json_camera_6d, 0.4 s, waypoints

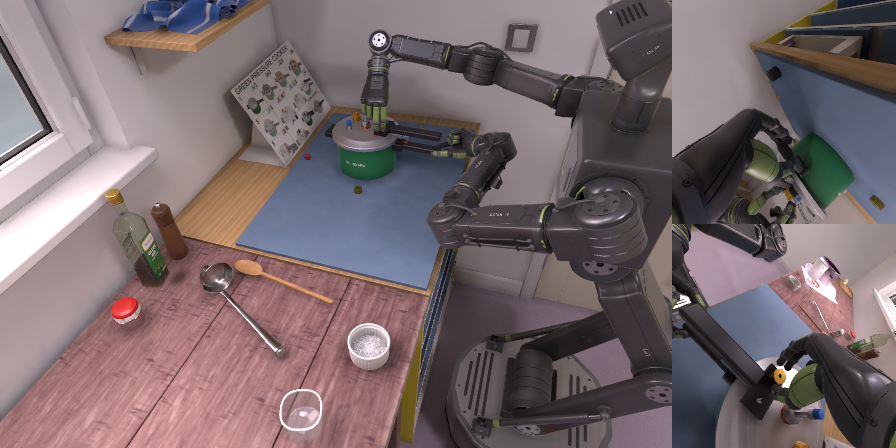R 134 -298 1346, 7 74 67, -19 67 -72, 29, tips 14 25 124, 24 69 125, 6 69 125, -10 40 66, -22 39 59. L 301 -215 1345, -87 4 49, -43 41 -80, 23, tips 15 -27 124, 24 -64 125, 6 -67 125, -10 -43 56, -22 -42 51. Base. Camera 877, -7 -74 -67
{"right": {"position": [0.134, -0.298, 1.346], "rotation": [0.980, 0.078, -0.185, -0.189, 0.666, -0.722], "gripper": 0.029, "thumb": [0.014, 0.025, 0.124], "index": [0.024, 0.069, 0.125], "middle": [0.006, 0.069, 0.125], "ring": [-0.010, 0.040, 0.066], "little": [-0.022, 0.039, 0.059]}, "left": {"position": [0.301, -0.215, 1.345], "rotation": [0.235, 0.911, 0.338, -0.434, 0.410, -0.802], "gripper": 0.023, "thumb": [0.015, -0.027, 0.124], "index": [0.024, -0.064, 0.125], "middle": [0.006, -0.067, 0.125], "ring": [-0.010, -0.043, 0.056], "little": [-0.022, -0.042, 0.051]}, "base": [0.000, 0.000, 0.000]}

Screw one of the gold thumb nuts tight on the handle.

{"right": {"position": [0.135, -0.300, 1.346], "rotation": [0.979, 0.081, -0.188, -0.192, 0.670, -0.717], "gripper": 0.026, "thumb": [0.015, 0.027, 0.124], "index": [0.024, 0.067, 0.125], "middle": [0.006, 0.066, 0.125], "ring": [-0.010, 0.040, 0.066], "little": [-0.021, 0.039, 0.059]}, "left": {"position": [0.303, -0.215, 1.344], "rotation": [0.236, 0.911, 0.338, -0.433, 0.410, -0.803], "gripper": 0.008, "thumb": [0.015, -0.039, 0.120], "index": [0.023, -0.061, 0.124], "middle": [0.006, -0.057, 0.122], "ring": [-0.010, -0.043, 0.055], "little": [-0.022, -0.042, 0.050]}, "base": [0.000, 0.000, 0.000]}
